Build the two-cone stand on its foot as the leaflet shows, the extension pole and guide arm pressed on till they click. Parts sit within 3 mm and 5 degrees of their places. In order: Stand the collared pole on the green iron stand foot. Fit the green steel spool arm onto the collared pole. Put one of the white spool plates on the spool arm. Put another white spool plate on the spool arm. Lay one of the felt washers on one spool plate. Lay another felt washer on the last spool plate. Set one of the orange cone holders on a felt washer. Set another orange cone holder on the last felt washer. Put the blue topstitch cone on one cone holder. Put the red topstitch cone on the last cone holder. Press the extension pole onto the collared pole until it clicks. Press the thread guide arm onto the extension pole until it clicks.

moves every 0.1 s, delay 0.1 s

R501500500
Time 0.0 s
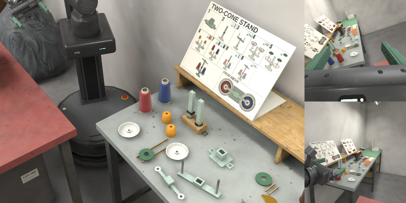C542 R384684584561507421422524442110e393602658

B503500502
B511499507
B522498513
B533497520
B542497526
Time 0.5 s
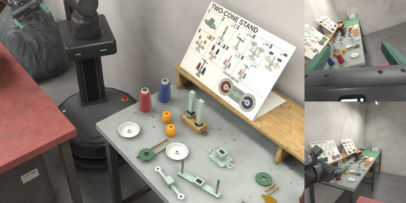C542 R388684577563507423424524440110e394602653

B550496532
B557496536
B562496539
B566496541
B567496542
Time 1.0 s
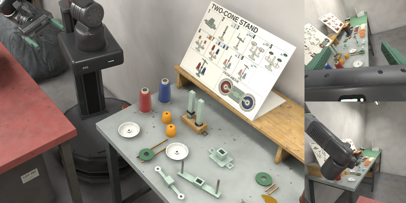C542 R410684546573507432433524430110e405602624

B567496542
B565496541
B561496538
B554497534
B547497530
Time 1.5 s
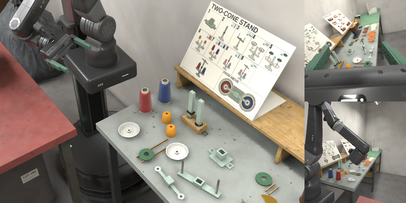C542 R440685513582507444444524421110e424602590

B538497524
B528497518
B518498511
B508500505
hold
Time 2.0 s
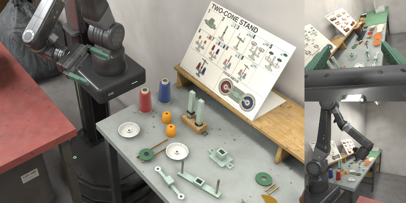C542 R456685499586507450450524417110e436602573

hold
hold
hold
hold
hold
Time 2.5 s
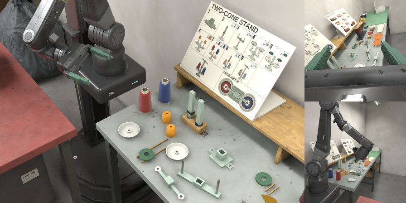C542 R456684500586507450450524417110e437602573

hold
R501504501e500504500
R501511501e500512500
R501519500e500519500
R501524500e498523498
R501526500e497523496
R501524501e498522497
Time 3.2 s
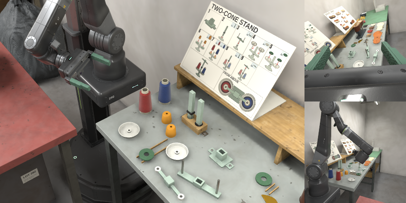C542 R456692500586507450450524417110e436609572

R501521501e500521500
R501520501e500521500
R501519500e500520501
R501520500e500520500
R501517501e502519503
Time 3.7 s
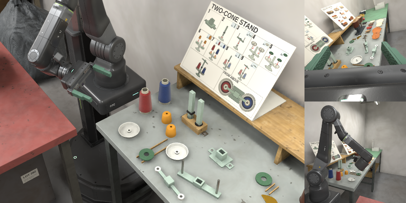C542 R456703500586507450450524417110e436621571

R500510501e504515506
Re503507505
hold
hold
hold
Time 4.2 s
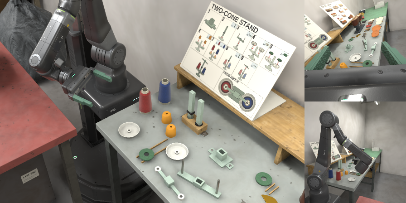C542 R456709500586507450450524417110e437627573

hold
R509495504501498502460
R517490508501494506460
R528493514502486513460
R534498518503479519460
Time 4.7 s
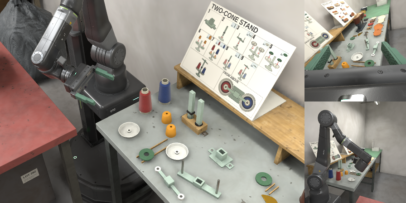C542 R458708501587509452451524416110e440626577

R535502519502476523460
R532505518500475524466
R529506517497475523500
R526506516495475522500
R524506515493475522500
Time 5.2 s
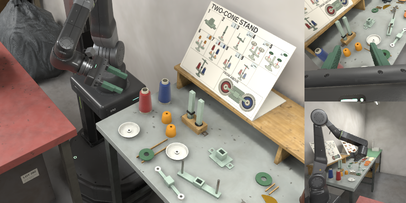C542 R477708511587548493486511402051e450624587

R522506514491474521500
R521506513490474520500
R520506512488474518500
R520506510487474517500
R519506510486474516500
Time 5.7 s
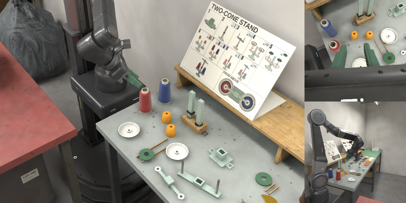C542 R489712518559579518532497405036e453624591

R519505509484474514500
R518505508484473513500
R519505507483473512500
R520505506483473510500
R520504506482473508500
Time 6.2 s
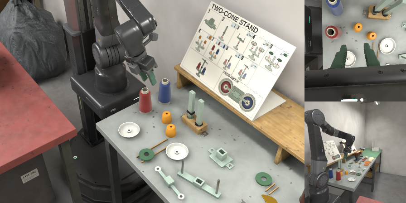C542 R499715522526596513576488436036e452623595

R520504505482473507500
R521504505482472506500
R523505505482472505500
R524505505482472503500
R525504505482472502500
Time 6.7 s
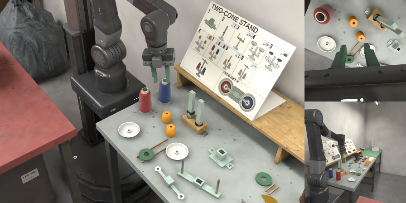C542 R511717525512599489598487487036e450624597

R527504505482471501500
R529505506482471500500
R530507507483471499500
R531508507484473499500
R527509505489480499500
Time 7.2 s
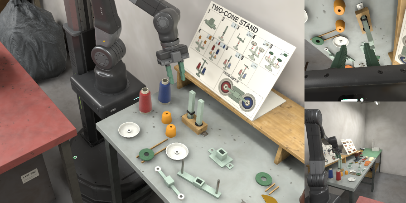C542 R526720528522591465590495544036e448624597

R521510503494489499500
R511506500498495499500
hold
R499500500500500499500
R499500500
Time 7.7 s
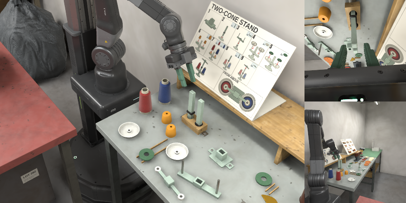C542 R535724529530587461579500562036e453623595

hold
hold
hold
R502506496
R505514492
R508524488500501500500
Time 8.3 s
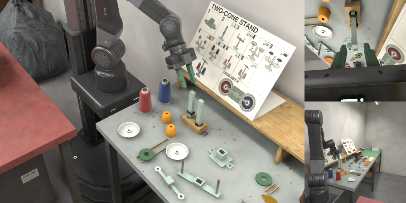C542 R535725529531587461579500562036e454624594

R510530485
R509528487
R507521490
R504514494
R502510496
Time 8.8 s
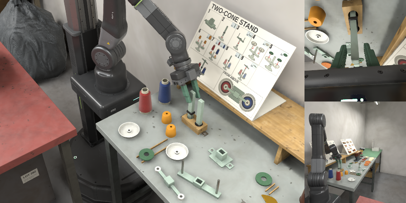C542 R540739522531587461579500561036e469625587

R501505498
hold
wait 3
R499499500500500500464
hold
R500500500
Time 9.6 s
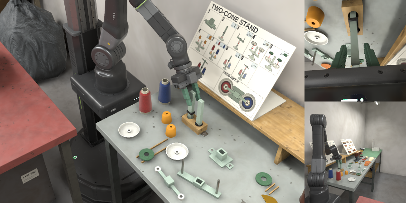C542 R541741521531587460579500561036e472626585

R500500500
hold
hold
R499498500
R499491500
R500482500
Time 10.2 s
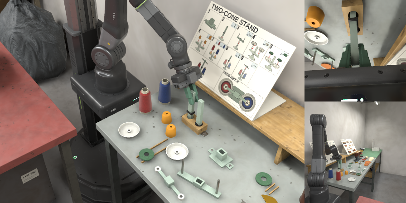C542 R541740521531587460579500561013e472626585

R500468501
R499457500
R499450500
R500448500
R501448497
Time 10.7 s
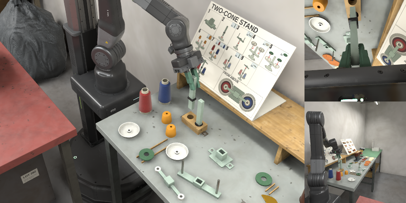C542 R541720521531587460579500561014e460624591

R504451492
R510457481
R516465470
R520477461
R522486457
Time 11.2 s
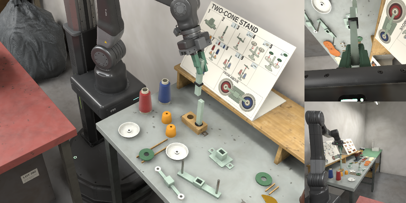C542 R545698513531587461579500561014e458624592

R523495455
R523502455
R522511456
R521519459
R518527464
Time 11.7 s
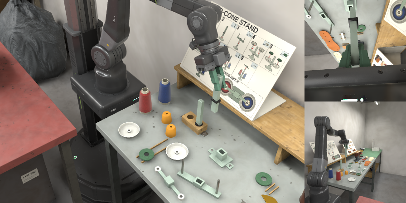C542 R557697489530587461579500561014e477628577

R515535469
R512541476
R509544483
R504540491
R501534496
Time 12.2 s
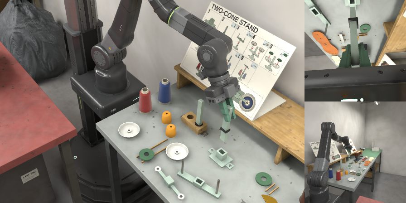C542 R565717473530587461579500561014e491636563

R500523500
R499513501
R499505501
hold
R499499501
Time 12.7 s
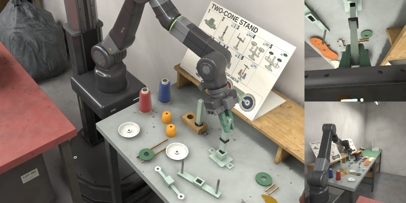C542 R566729472531587460579500561014e495639560

hold
R499499501
R499503501
R499508502
R499509502
R499509501
R499512501
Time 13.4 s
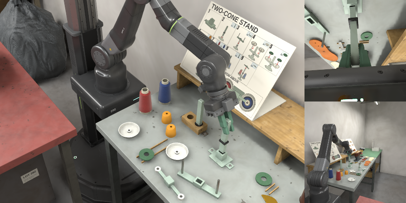C542 R566732472531587460579500561014e495639559

R499517501
R499516501
R499512501
R499505501
hold
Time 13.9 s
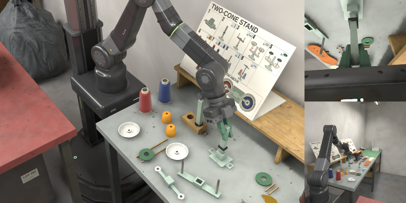C542 R566739472531587460579500561014e498641557

hold
R499499500500500500515
hold
hold
hold
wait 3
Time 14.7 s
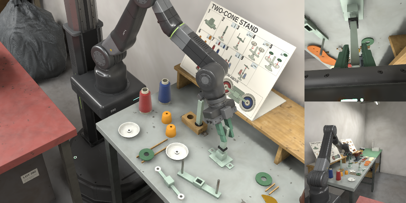C542 R566740472531587460579500561029e498641557

hold
R499494501
R499484501
R498470501502503499500
R496457500505510497500
R491451498509518495500
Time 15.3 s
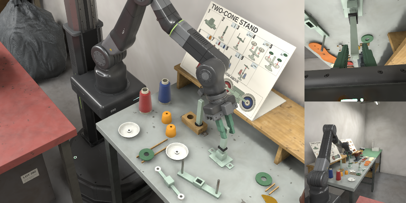C542 R566733472530587461580499559029e496640559

R485452497513525493500
R479457495515528491500
R475463493515529491500
R471471492515529492500
R468478491515530492500
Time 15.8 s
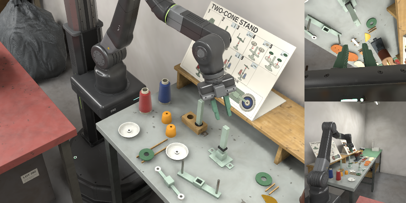C542 R557709470527591468596477516029e488635561

R466485490514530491500
R465491490514529491500
R465499490515529492500
R466507490515529492500
R468514490515529491500
